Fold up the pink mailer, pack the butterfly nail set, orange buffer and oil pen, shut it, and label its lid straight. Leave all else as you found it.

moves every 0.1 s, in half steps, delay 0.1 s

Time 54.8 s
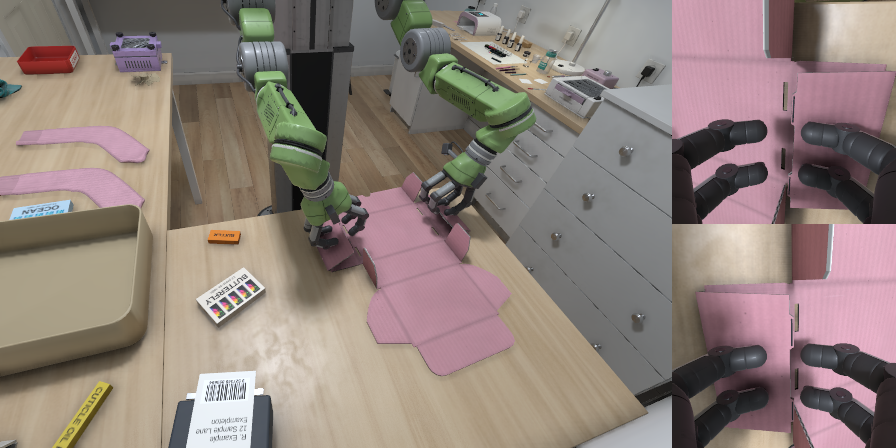C546 R512634374536592515585461535024t518480630i518520631m482520631r482480630e465574438 L568634396464592486585539535023t518519630i518480630m482480630r482519630e559571476

R490462499497500507500 L510464505502500492500t501501500
R471434492494500513500 L527436514505500485500t501501500r500501500
R459422487492500521500 L537422519508500479500t501501501
R464420487491500524500 L535418516510500478500
R476428491491500524500 L523428512510500478500
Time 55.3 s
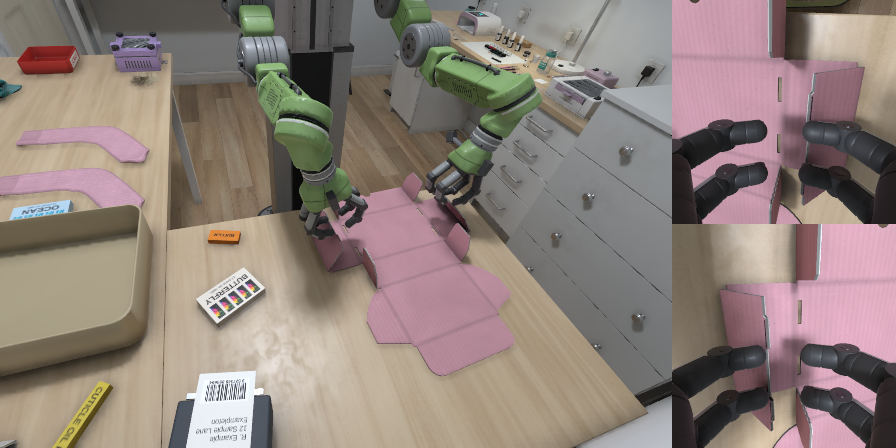C546 R508624372527596511589471536024t518480630i518520631m482520631r482480631e465571438 L572624398474596489589529536024t519520630i518480630m482480630r482520630e558567477

R488454496e509486492 L510456505508500486500t499499500
R496482498497500507500 L504482502
L501498502502500499500
hold
hold
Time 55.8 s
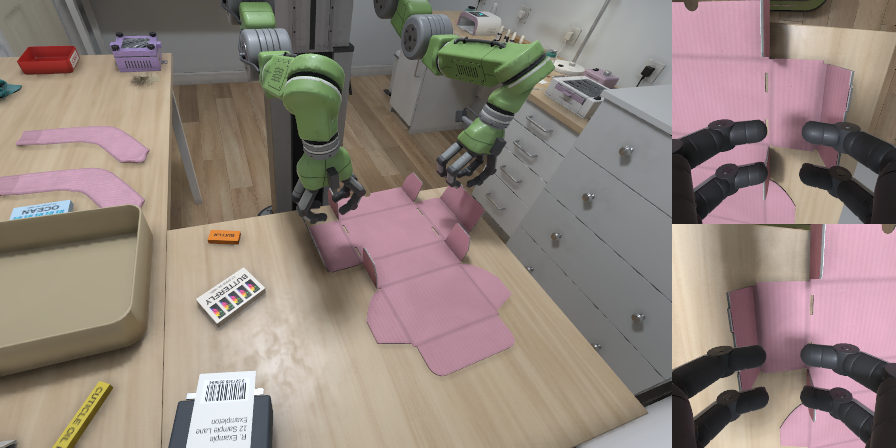C546 R504615371516599506591483537024t518480630i518520631m482520631r482480631e467568437 L576615400484598493591517537024t518520631i518480630m482480630r482520630e558563475

Lt500501500i500500501r500500501
Lt500506505i500494506m500494506r500506506
Lt500519513i500477515m500477515r500522515
Lt500538516i500459516m500459516r500541516
Lt500545510i500454509m500454509r500546509
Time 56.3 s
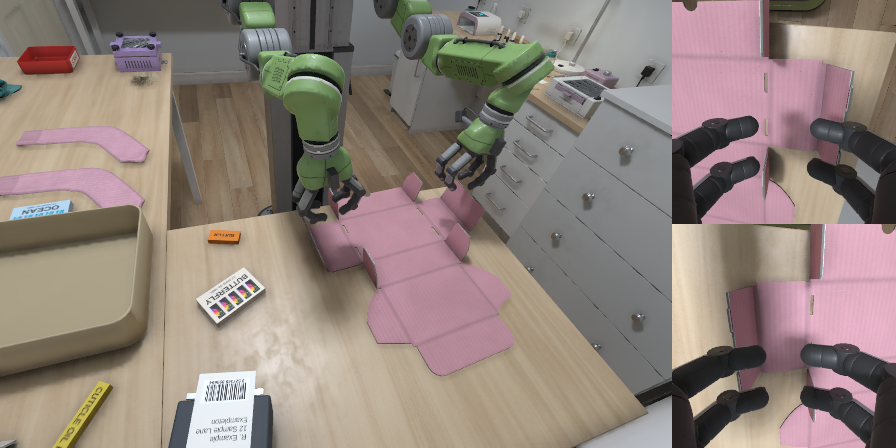C546 R504615371516599506591483537024t518480630i518520631m482520631r482480631e467568437 L576615400484598493591517537049t518532641i518467642m482467642r482533641e558563475

Lt500530504r500532502
Lt500518498i500484498m500484498r500516498
Lm500495499r500505499
hold
hold
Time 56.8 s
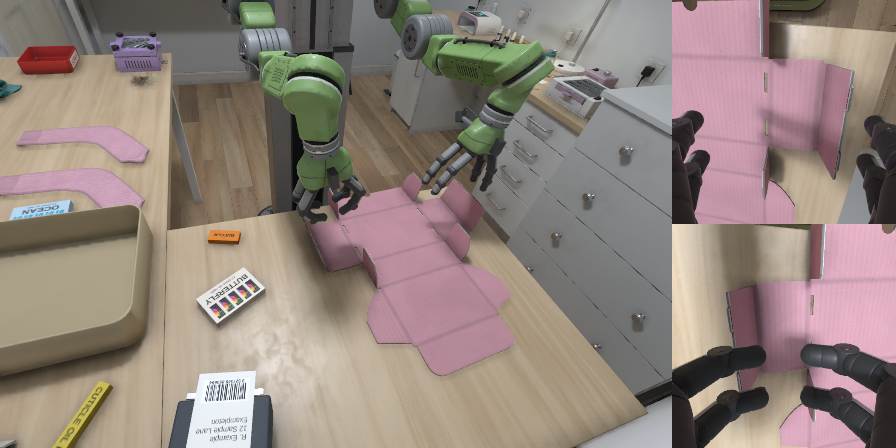C546 R504615371516599506591483537024t518480630i518520631m482520631r482480631e467568437 L576615400484598494591517537126t518574646i518427647m482427646r482573647e558563475

Rt500494506i500506506m500506506r500494506
Rt500478515i500523515m500523515r500478515
Rt500462517i500542517m500541517r500459517
Rt500456509i500546509m500546509r500454509
Rt500472502
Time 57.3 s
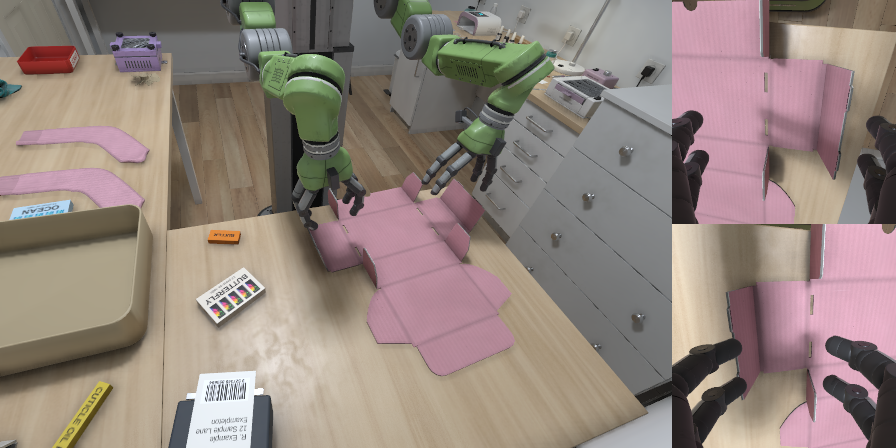C546 R504615371516599506591483537084t518451648i518550648m482550648r482450648e467568437 L576615400484598494591517537126t518574646i518426646m482426646r482574646e558563475

Rt500483498i500516498m500516498r500484498
hold
hold
R499500514496500500500t500504500i500497500m500497500r500503500 L492500507501500497500t500495500i500503500m500503500r500497500
R499502529490502499500t500513500i500491500m500491500r500509500 L484500512502500496500t500490500i500509500m500509500r500491500
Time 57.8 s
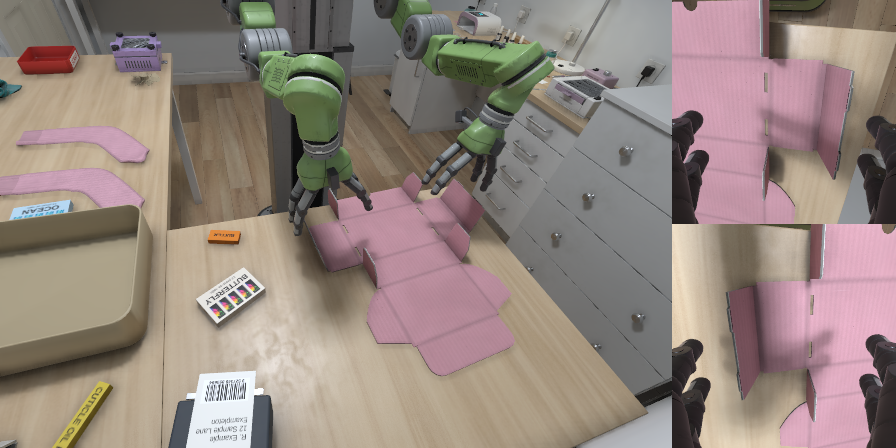C546 R504615371516599506591483537126t518427647i518574647m482574647r482426647e467568437 L576615400484599494591517537126t518574646i518426646m482426646r482574646e558563475

R499504540485502498500t500513500i500488500m500489500r500511500 L480500517501500495500t500487500i500512500m500512500r500488500
R499502545481500500500t500509499i500489499m500490499r500511499 L479498520501500495500t500489500i500512500m500512500r500488500
R500504549478500499500t500505499i500489499m500490499r500511499 L477502523503500493500t500492501i500511500m500511500r500489500
R500506554478502499500t500504500i500489500m500490500r500511500 L473504521503500493500t500495500i500512500m500512500r500489500
R500508558476502498500t500504500i500488500m500488500r500512500 L473504521502500492500t500496500i500512500m500512500r500488500
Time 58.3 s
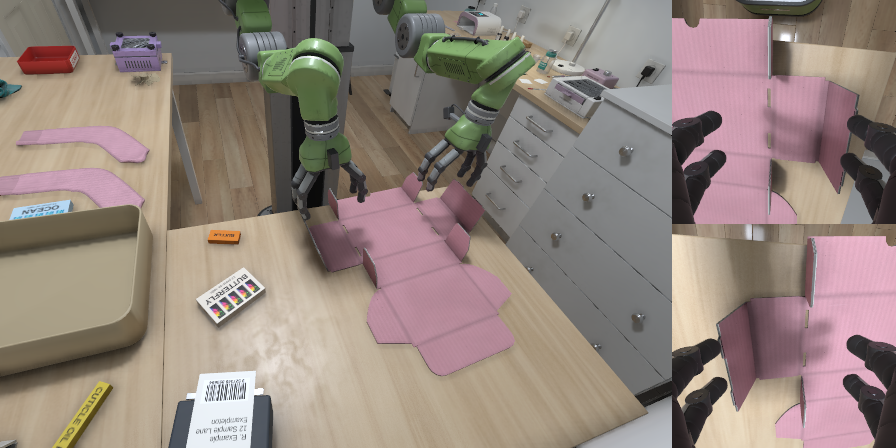C546 R504616381517598490592488538099t518442646i518557646m482558647r482443646e463574452 L571615404489599496592512538098t518558647i518443647m482443647r482557647e555564479

R501506560476502498500t500505500i500487500m500488500r500513500 L472504524504500491500t500495500i500512500m500512500r500488500
R500506558476502498500t500507500i500488500m500489500r500512500 L474502523505500492500t500493500i500512500m500512500r500488500
R498506555476502498500t500508500i500488500m500488500r500512500 L476502522503500493500t500492500i500512500m500512500r500488500
R500506549478502499500t500509500i500488500m500488500r500512500 L478502518501500495500t500491500i500512500m500512500r500488500
R501506544483502499500t500509500i500488500m500488500r500512500 L480502517501500495500t500491500i500512500m500512500r500488500
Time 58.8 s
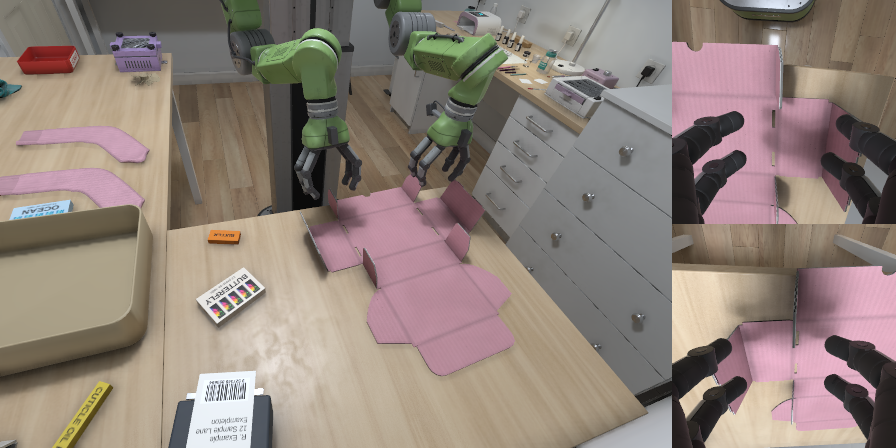C546 R505618394517594469592496538071t518452646i518539647m482541647r482461647e453580473 L564617409496600498592504538071t518548647i518461647m482461647r482539647e551565485

R501504537485502498500t500509500i500489500m500488500r500511500 L483502515502500496500t500491500i500511500m500511500r500489500
R500504531487500498500t500510500i500495500m500495500r500505500 L487504513502500496500t500490500i500505500m500505500r500495500
R499502526488500500500t500512500i500495500m500495500r500505500 L487502510502500496500t500488500i500504500m500504500r500495500
R499502522491500501500t500512500m500496500 L489500509t500488500
Rt500504499i500490498m500489498r500510498 Lt500495499i500510498m500510498r500490498
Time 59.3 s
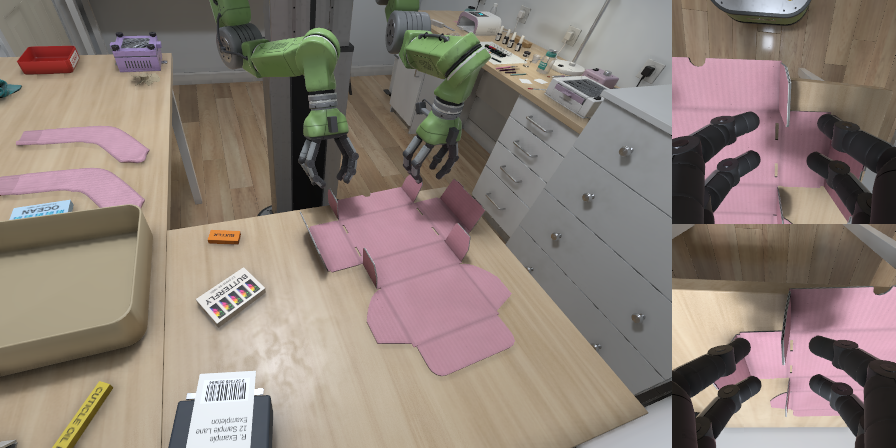C546 R505618402517589458593500538044t518468646i518528647m482529647r482472647e443580483 L561617412500600500593500538043t518532647i518473647m482472647r482528647e549565488

Rt500501500i500499500m500498500r500501500 Lt500499500i500501500m500501500r500499500
Rt500502500i500497499m500497499r500503499 Lt500498500
Rt500511498i500489497m500489497r500511497
Rt500501501i500503501m500502501r500497501
Rt500499501m500505501
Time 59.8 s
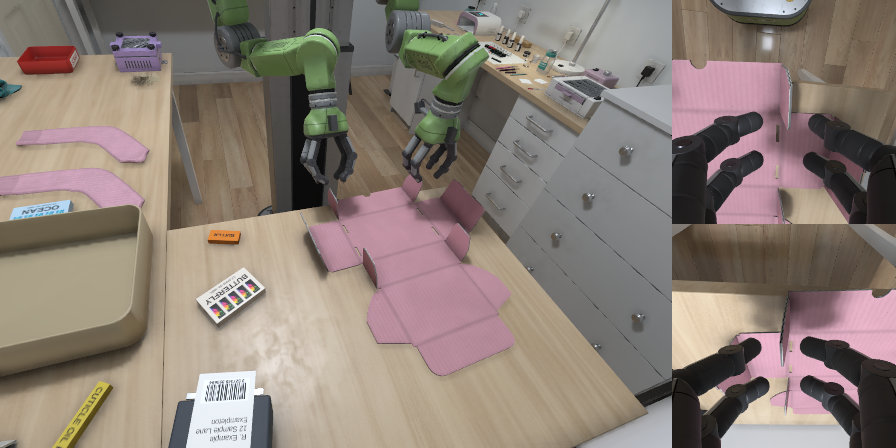C546 R505619403517588457593500538025t518477645i518518645m482519645r482482645e441580484 L560617413500600500593500538036t518526647i518475647m482474647r482525647e549565488

R502512496t500501501i500500502m500500502r500500502 L499512503t500495500i500505500m500505500r500495500
R508536486t500505500i500496500r500504500 L499534503
R510552478t500505500m500495500 L501550502t500495500i500505500m500505500r500495500
R512552477t500505500i500495500m500494500r500505500 L501550502t500495500i500505500m500505500r500495500
R508536483t500505500i500495500m500494500r500505500 L501534502t500495500i500505500m500505500r500495500
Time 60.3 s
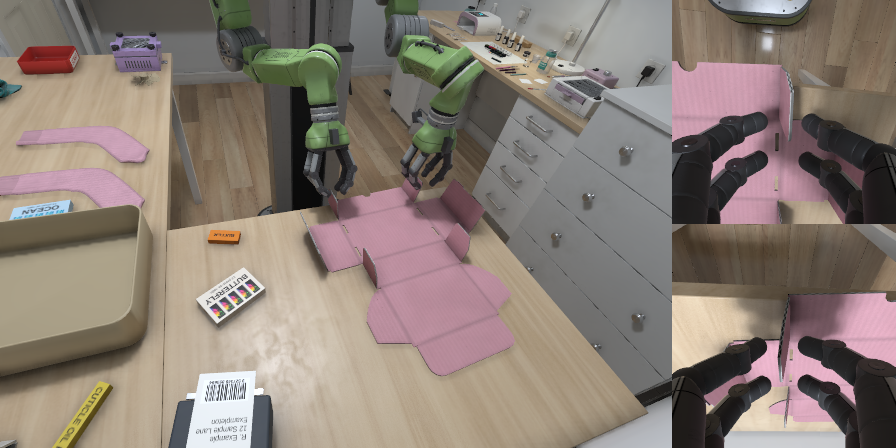C546 R506626399517589457593501538024t518479647i518519646m482519647r482481646e443582482 L560624413500600500593500538025t518521647i518479647m482479647r482521647e549568489

R505516492t500505500 L498516501t500495500i500505500m500505500r500495500
R503502501499500498500t500505500i500495500m500494500r500505500 Lt500495500i500505500m500505500r500495500
Rt500505500i500495500m500494500r500505500 L497498502t500495500i500505500m500505500r500495500
Rt500505500i500495500m500494500r500505500 L496498500t500495500i500505500m500505500r500495500
R501498502t500505500i500495500m500494500r500505500 L496498500t500495500i500506500m500506500r500494500
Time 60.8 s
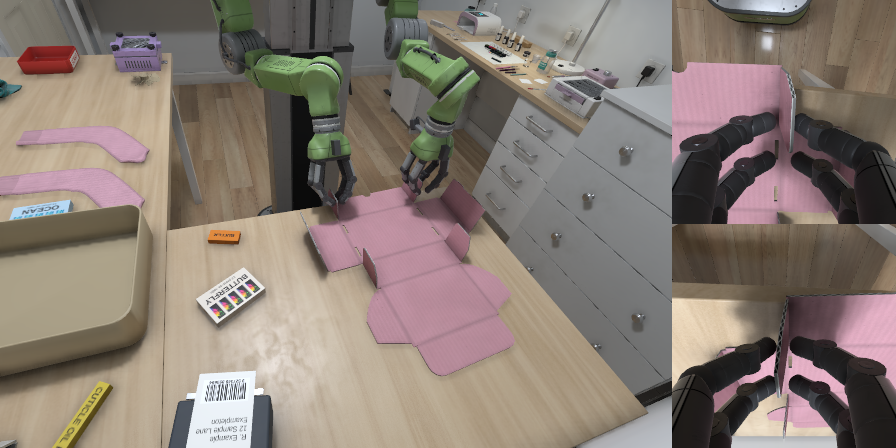C546 R508630398518588457593500538009t518487647i518512647m482510647r482488647e444583481 L560628413500600500593500538010t518513647i518486647m482486647r482513647e549570489

Rt500505500i500495500m500494500r500505500 Lt500495500i500506500m500506500r500494500
R502498503t500505500i500495500r500505500 L497498499t500495500i500506500m500506500r500494500
Rt500503500i500499500m500498499r500502500 L496498500t500495500i500505500m500506500r500495500
R502500503t500508495i500487493m500485492r500514493 Lt500492496i500512494m500511494r500489494
R503500498507500503500t500517490i500475485m500473483r500525485 L499498498t500484491i500524485m500522486r500477486
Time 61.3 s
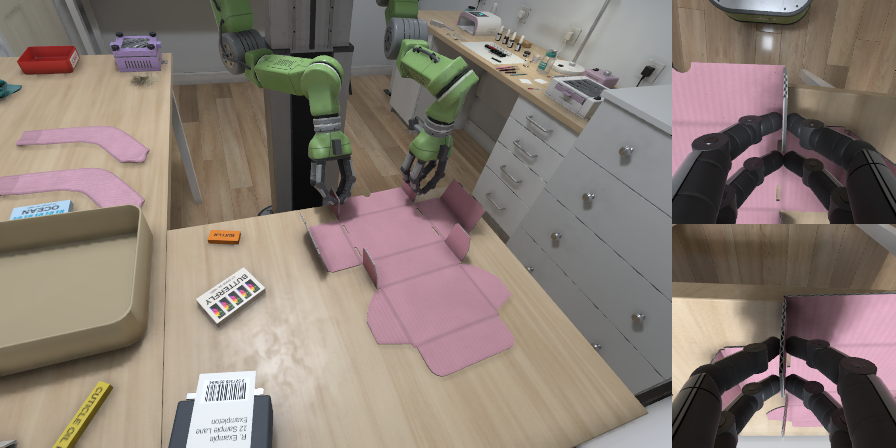C546 R508629398518588457593500537000t518492647i518508647m482507648r482491648e444583481 L559628412500600500593500538000t518507647i518492648m482493647r482507647e549570489

R505496492519500507500t500522486i500468479m500466477r500533478 L502496492t500478486i500533477m500531478r500469478
R506492487528500511500r500532479 L504494488i500531479m500530480r500470480e502504485
R507492484532500514500t500521488i500470481r500531480 L506496487i500532479r500470480
R507492481533500513500m500468479 L506496487
R507494481534500514500 L506496487
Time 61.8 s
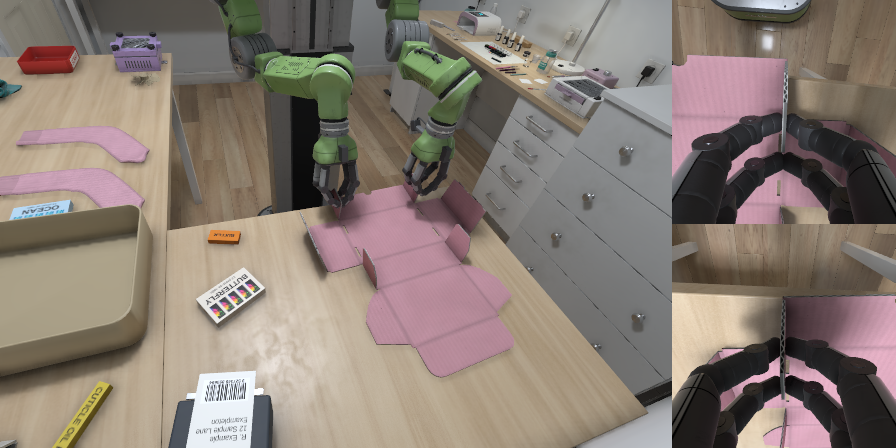C546 R509629396510596474593500538000t518494646i518506646m482505646r482493646e453582472 L560627410500600500593500538000t518506646i518493646m482495645r482505645e549570486

R506494482534500514500 L505496485
R507496484533500515500 L506500487
R506496482533502513500 L506500487
R507498481534502514500 L506502487
R507500481534500514500 L505504485
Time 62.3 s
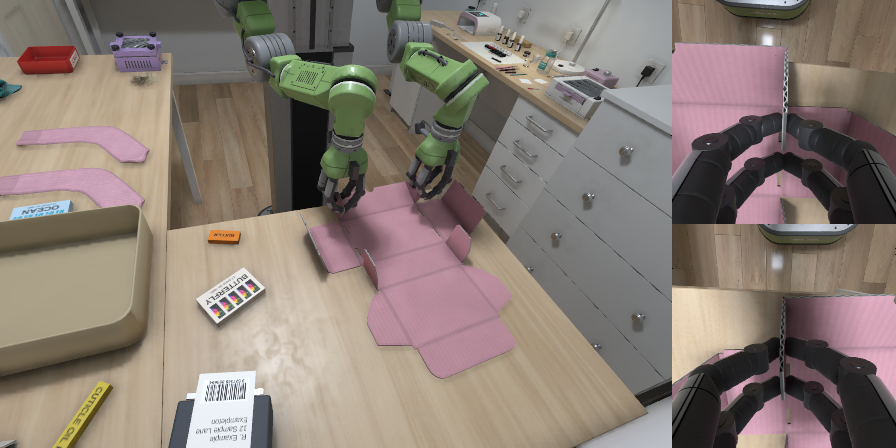C546 R511628392499600502593500537000t518493646i518506646m482505646r482493646e466576455 L562627406500600500593500538000t518506646i518493646m482495645r482505645e550569482

R508500483534500514500 L506506487
R504500488527500509500 L504506491
R501500495515500505500
hold
R499500503501500502500
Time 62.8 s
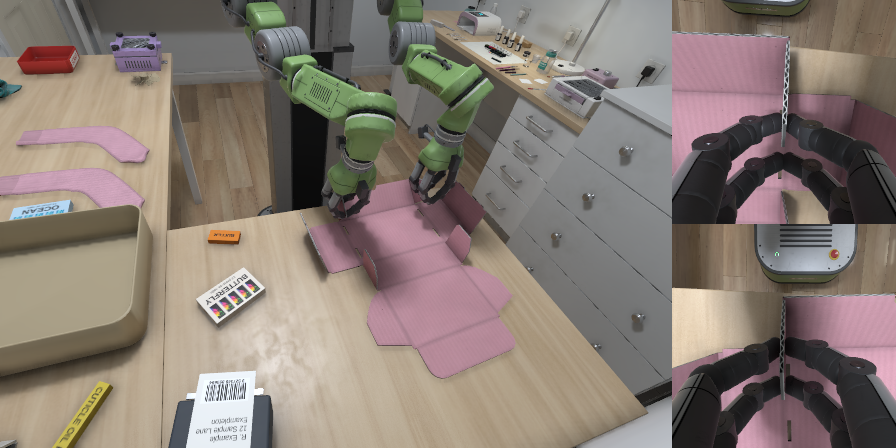C546 R512628389491597522593500537000t518493646i518506646m482505646r482493646e475567439 L563627403500600500593500538000t518506646i518493646m482495645r482505645e551569479

R499500503
Rt500513493i500481489m500480489r500519490
Rt500502499i500496499m500496499r500504499
Rt500499500i500501500m500501500r500499500
Rt500499500i500501500m500501500r500499500
Rt500499500i500502500m500502500r500499500
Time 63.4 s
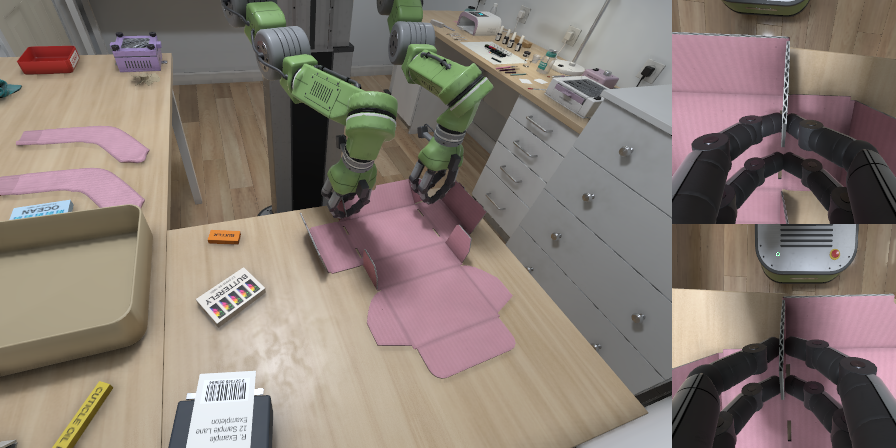C546 R512628389491597522593500538000t518492646i518507647m482506646r482491646e475567439 L563627403500600500593500538000t518506646i518493646m482495645r482505645e550569479

Rt500498499i500502499r500498499 L501504502
Rt500492500i500508500m500509500r500493500
Rt500487500i500513500m500515500r500487500
R499498503t500486501i500515501m500516500r500486501
hold
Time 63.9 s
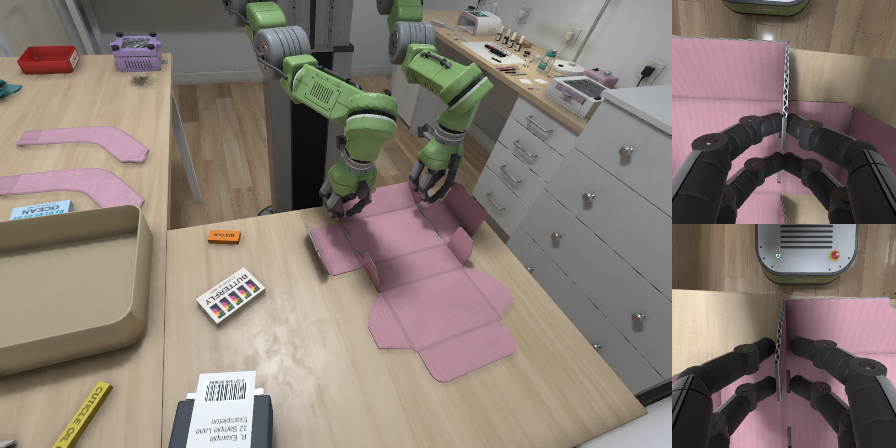C546 R512628389491597522593500537016t518483646i518515646m482514646r482484646e475567439 L563627403500600500593500538000t518506646i518493646m482495645r482505645e551569479

Rm500506500
hold
hold
Rr500499500
hold
R500500500
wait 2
R500492500
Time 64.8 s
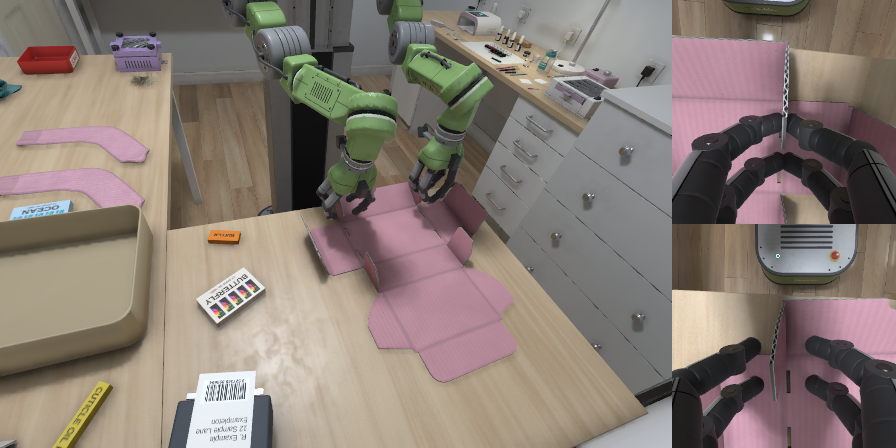C546 R512628389491597522593500537035t518474647i518525647m482526647r482474647e475567439 L563627403500600500593500538000t518506646i518493646m482495645r482505645e551569479

R502476496
R504456488 L500506500
R510436478 L503508493
R517434459497500499500 L505512490
R528452427493500497500 L506514487
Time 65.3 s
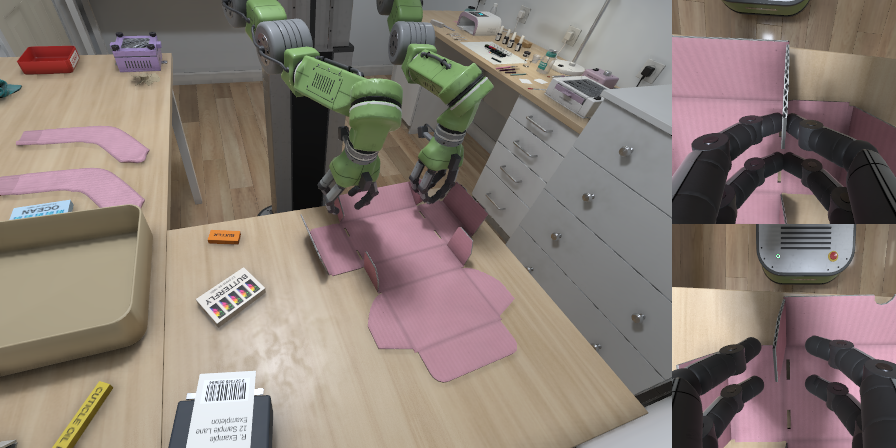C546 R513620387491597522593500537035t518474647i518525647m482526647r482474647e476562437 L563627403500600500593500538000t518506646i518494646m482495645r482505645e551569478

R536478401491500496500 L506518487
R541492386488500496500 L506520487
R540496389487500494500 L506522487
R537498403487500494500 L504524491
R529502424488500496500 L504526495
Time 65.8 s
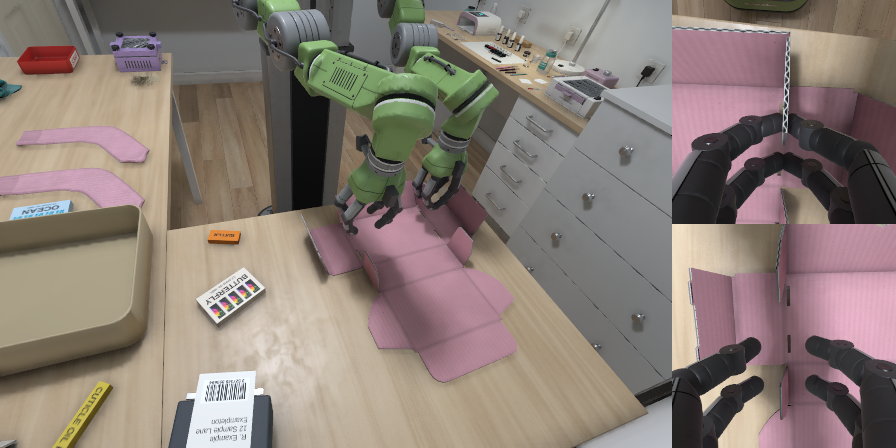C546 R522614363494599516593500537035t518474647i518525647m482526647r482474647e485554419 L565628398500600500593500538000t518506645i518494645m482495645r482505645e552568474

R519512451 L502526496
R510518475493500497500 L502528499i500531481
R504514491 L502528499
L502530499
L501532502
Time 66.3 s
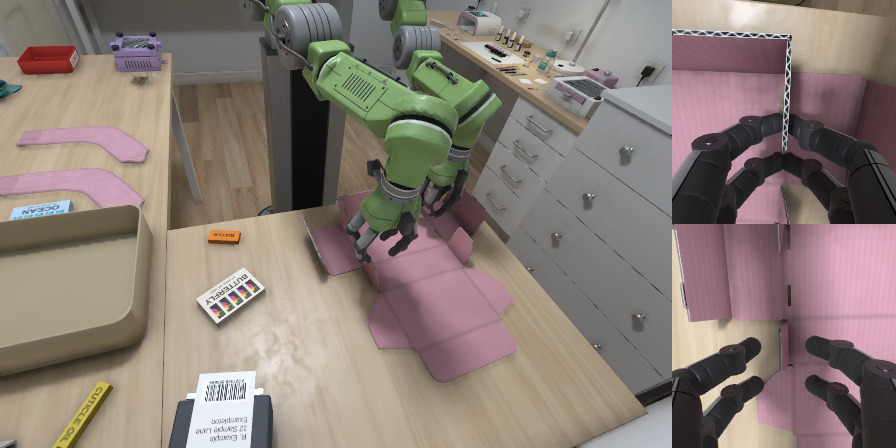C546 R526616350496599510593500537035t518474647i518525647m482526647r482474647e489549410 L566631395500600500593500538000t518506645i518494645m482495645r482505645e552569471

L500530504
hold
hold
hold
R499524503t500503500i500498500m500498500r500502500
